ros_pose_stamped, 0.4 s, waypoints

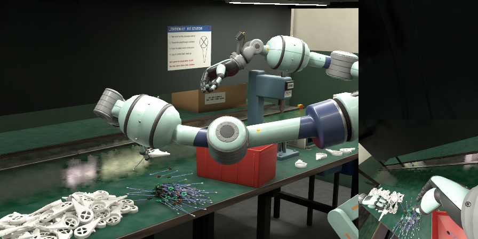R 630 185 304, -32 75 -58, 95 22 -24, 4, tips 15 33 125, 15 61 126, 6 44 74, -10 40 66. L 569 480 162, -4 -32 -95, -44 85 -27, 33, tips 15 -19 124, 24 -67 125, 6 -67 125, -10 -43 56. Camera -509 1371 539, 72 -67 -20, -68 -73 0
right_pose: {position: {x: 0.6300, y: 0.1854, z: 0.3039}, orientation: {x: -0.595, y: -0.660, z: -0.193, w: 0.415}}
right_gripper: {position: 0.0040}
right_thumb: {thumb_x: 0.0150, thumb_y: 0.0332, thumb_z: 0.1247}
right_index: {index_x: 0.0154, index_y: 0.0605, index_z: 0.1258}
right_middle: {middle_x: 0.0061, middle_y: 0.0439, middle_z: 0.0740}
right_ring: {ring_x: -0.0101, ring_y: 0.0402, ring_z: 0.0656}
left_pose: {position: {x: 0.5692, y: 0.4800, z: 0.1621}, orientation: {x: 0.222, y: -0.961, z: 0.152, w: 0.056}}
left_gripper: {position: 0.0331}
left_thumb: {thumb_x: 0.0149, thumb_y: -0.0191, thumb_z: 0.1242}
left_index: {index_x: 0.0241, index_y: -0.0672, index_z: 0.1254}
left_middle: {middle_x: 0.0060, middle_y: -0.0670, middle_z: 0.1252}
left_ring: {ring_x: -0.0100, ring_y: -0.0430, ring_z: 0.0558}

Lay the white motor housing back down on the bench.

right_pose: {position: {x: 0.6332, y: 0.1761, z: 0.3074}, orientation: {x: -0.595, y: -0.660, z: -0.193, w: 0.415}}
right_gripper: {position: 0.0038}
right_thumb: {thumb_x: 0.0151, thumb_y: 0.0326, thumb_z: 0.1243}
right_index: {index_x: 0.0153, index_y: 0.0604, index_z: 0.1258}
right_middle: {middle_x: 0.0059, middle_y: 0.0438, middle_z: 0.0732}
right_ring: {ring_x: -0.0101, ring_y: 0.0402, ring_z: 0.0657}
left_pose: {position: {x: 0.5651, y: 0.5051, z: 0.1269}, orientation: {x: 0.184, y: -0.983, z: 0.029, w: 0.010}}
left_gripper: {position: 0.0179}
left_thumb: {thumb_x: 0.0164, thumb_y: -0.0391, thumb_z: 0.1201}
left_index: {index_x: 0.0220, index_y: -0.0572, index_z: 0.1231}
left_middle: {middle_x: 0.0065, middle_y: -0.0577, middle_z: 0.1218}
left_ring: {ring_x: -0.0100, ring_y: -0.0431, ring_z: 0.0558}
